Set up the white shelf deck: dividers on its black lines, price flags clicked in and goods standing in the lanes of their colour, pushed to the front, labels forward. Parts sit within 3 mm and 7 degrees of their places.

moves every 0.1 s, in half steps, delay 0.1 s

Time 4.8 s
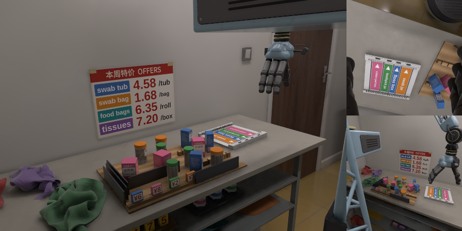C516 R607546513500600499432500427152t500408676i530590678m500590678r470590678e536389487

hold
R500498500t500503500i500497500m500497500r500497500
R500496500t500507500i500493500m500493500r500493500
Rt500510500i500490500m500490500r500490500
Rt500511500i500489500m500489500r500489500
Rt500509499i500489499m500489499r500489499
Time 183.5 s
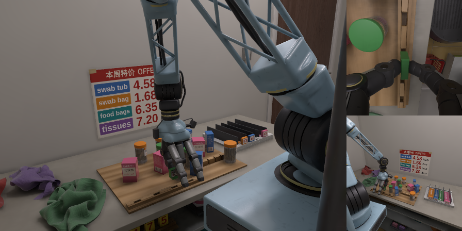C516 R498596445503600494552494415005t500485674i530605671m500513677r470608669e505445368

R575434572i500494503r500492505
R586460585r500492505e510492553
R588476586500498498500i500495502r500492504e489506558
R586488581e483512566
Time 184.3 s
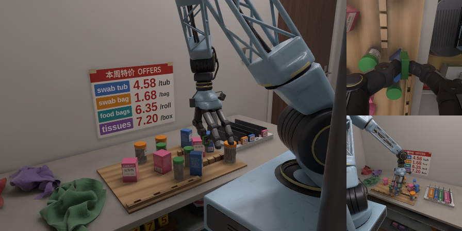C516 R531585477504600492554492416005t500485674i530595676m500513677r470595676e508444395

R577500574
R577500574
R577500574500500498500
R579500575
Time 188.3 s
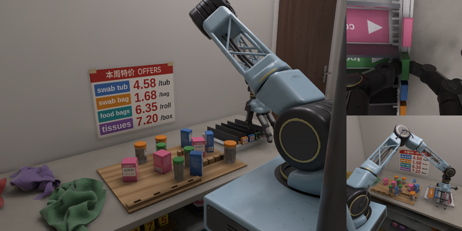C516 R597610542505600493555492417005t500486674i530595676m500514677r470594676e532479472

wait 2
Rt500515493m500475488
Rt500501500m500499500
Rt500499500m500501500
hold
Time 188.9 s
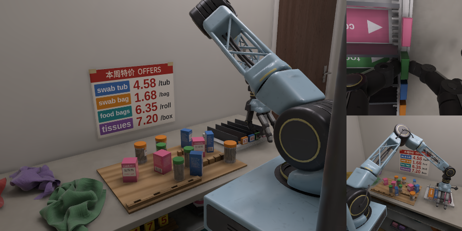C516 R597610542505600493555492417008t500483675i530595676m500515678r470594676e532478471

Rt500500499m500500499
Rt500500499m500500499
Rt500496499i500502499m500504499r500502499
R500494500t500489500i500515492m500510500r500515492
R500472500t500484501i500517491m500514501r500517491e493492491
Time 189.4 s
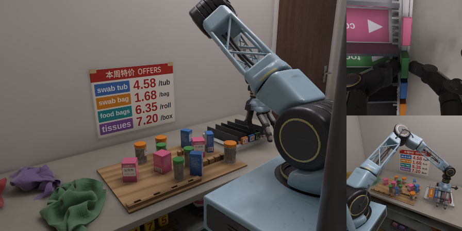C516 R597609542505600493555492417013t500481674i530596676m500518677r470595676e532478471

R496448498500498500500t500485501i500517490m500514501r500517490
R470424487500488500500t500486501i500516489m500512501r500516489
R443416476500478502500t500488500i500513490m500512500r500514490
R409432460500466502500t500488500i500510492m500511500r500511492
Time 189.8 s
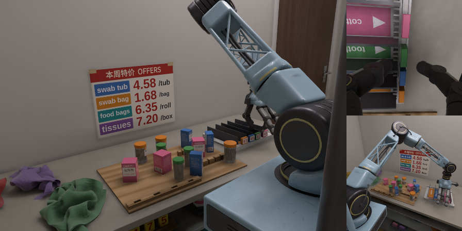C516 R593597540505600494560492420045t500465675i530617663m500533678r470616664e528469462

R390458452500456502500t500492500r500506495
R377478448498452504500i500503497
R375488448498450504500
R375494448500450502500r500502498
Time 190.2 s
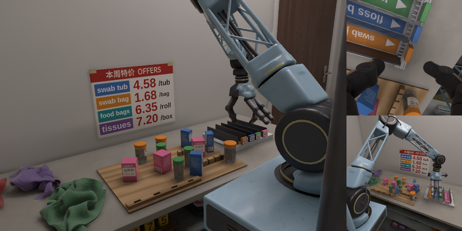C516 R570589530504600496582494443062t500456675i530623658m500542678r470623659e522456444

R375496446500450502500i500503497r500503497e475464424
R373498446500450504500e478470430
R377500448500452502500e485474435
R384502451500454502500e489478443
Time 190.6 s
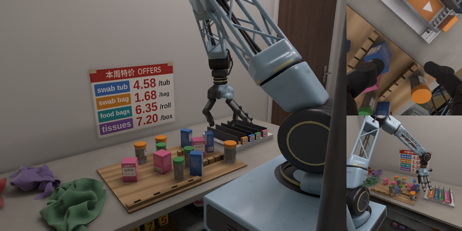C516 R543588519504600498597496477063t500456675i530622659m500542678r470622659e518449428

R396504456500458502500
R422508467500470502500
R451512479500482502500
R477510491498492502500
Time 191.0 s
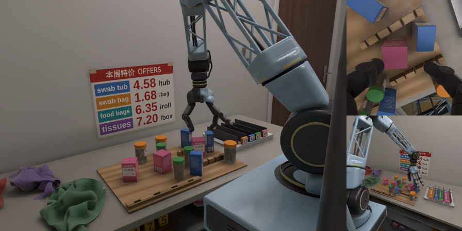C516 R524589511504600500600496504063t500456675i530622659m500542678r470622659e516447421

hold
hold
hold
R500526498t500501500i500502498m500498500r500502498
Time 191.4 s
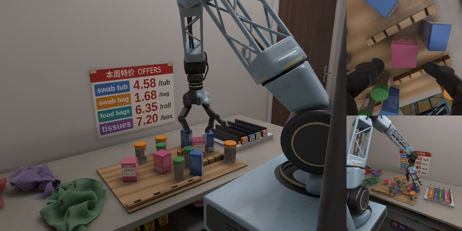C516 R522590510503600499600497506063t500456675i530622659m500542678r470622659e516447421

R500552498500498500500t500502500m500496500
R500558500t500508499i500499500m500488498r500499500
R502544500t500501500i500503497m500498500r500503497
R502524498i500505496m500502500r500505496
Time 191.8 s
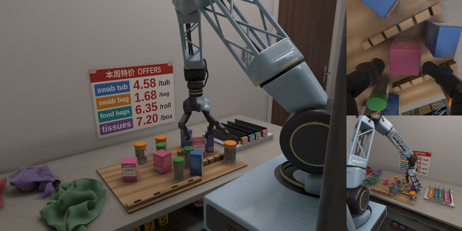C516 R522599510503600499600497507053t500459675i530619662m500536677r470620662e513452427

Rt500498501i500503497m500505501r500503497
Ri500505496r500505496
hold
R498500500t500502500m500499500
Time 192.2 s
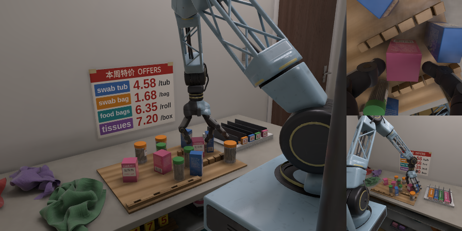C516 R522601509503600499600497507058t500458676i530623658m500539678r470623658e513452427

R496500500t500505500m500495500
R494500501t500505500
Rt500505500m500495500
Rt500505500m500495500
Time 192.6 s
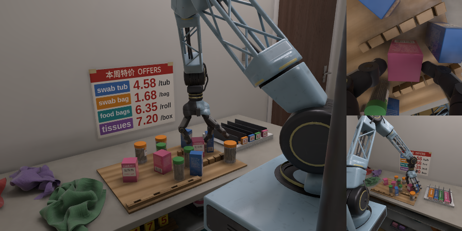C516 R521602510503600499600497507051t500461676i530625657m500536678r470625657e512452427

Rt500502499i500499501m500497499r500499501
Rt500505499i500496503m500492498r500496503
Rt500508498i500493506m500487497r500493506
R500496500i500493506r500493506
R500472500t500509498i500492506m500487497r500492506
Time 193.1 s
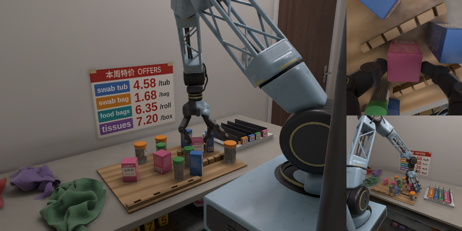C516 R521602510503600499600497507047t500463676i530620661m500533678r470620661e512452427

R500444500t500510498i500492506r500492506
R502408500i500492506r500492506
R506386501i500492505r500492505
R532392518500494500500t500509498i500492505m500487497r500492505
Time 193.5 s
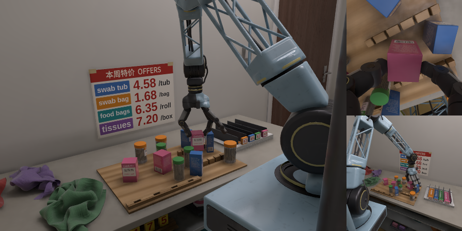C516 R522587510503600500600497507046t500464676i530611668m500533678r470611668e518444418

R563418539500488500500i500493504r500493504
R593454560500482500500i500493504r500493504
R609478570500480500500
R617494573498478498500i500495503r500494503e528518571
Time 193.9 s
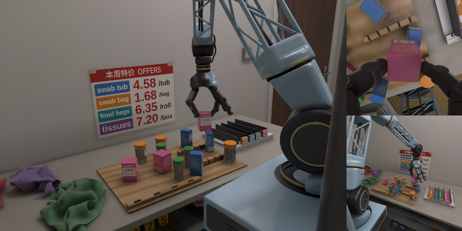C516 R536572519502600501599498517046t500464676i530602673m500533678r470603673e528442423

R617500575500478498500e529522575
R615502573500478500500e537522574
R617502571502478500500r500497501e543526574
R619504573502478500500
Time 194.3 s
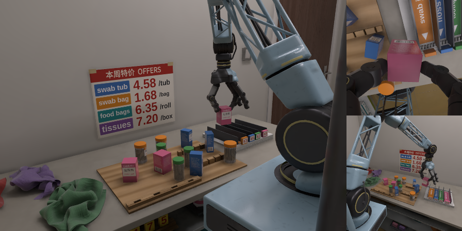C516 R561572535502600500594498533046t500464676i530599675m500533678r470598675e536447439

R615508573502478500500r500497501
R617514571502478500500
R613522570502478498500
R602534565502480498500
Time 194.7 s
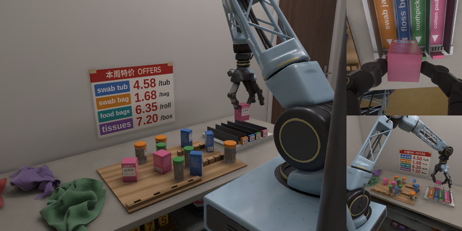C516 R586575550502600500588498548046t500464676i530599675m500533678r470595676e547455456

R585546555502484500500
R554550534502490500500
R524544515
R504524504
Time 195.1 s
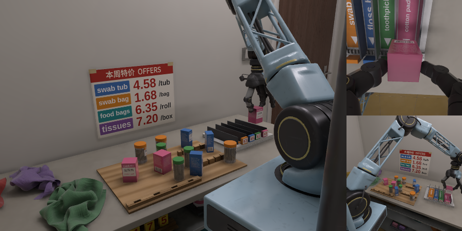C516 R601584560502600500582498557046t500464676i530599675m500533678r470595676e555463467

R498508500
hold
hold
hold
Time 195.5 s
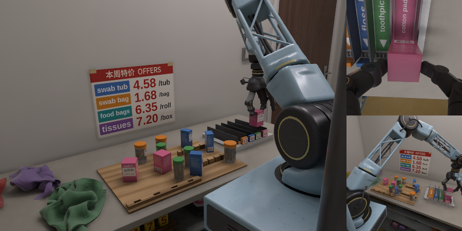C516 R601586560502600501582497557046t500464676i530599675m500533678r470595676e555464467

hold
R504504496
R507508493
hold
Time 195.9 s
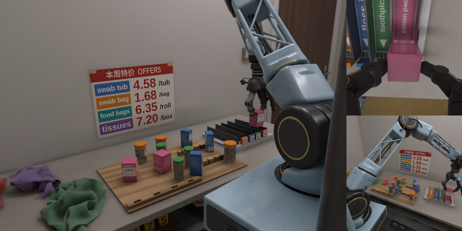C516 R602587559503600501582497557046t500464676i530599675m500533678r470595676e555464467

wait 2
R500500500
hold
R500504500498500500500
R498508500
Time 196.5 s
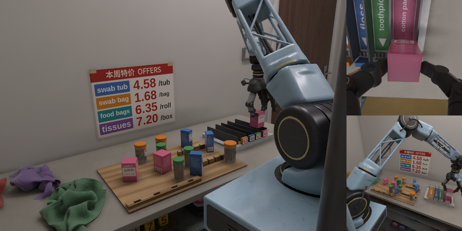C516 R602587559502600501582497557046t500464676i530599675m500533678r470595676e555464467

R500516500
R500524500
R500538500
R500550500e496524521
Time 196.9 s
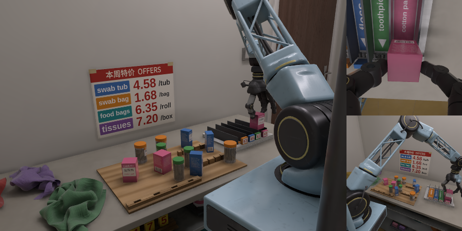C516 R602592560502600500582498557046t500464676i530599675m500533678r470595676e556466470

R504548498e496522519
R504538496
R502520496
hold
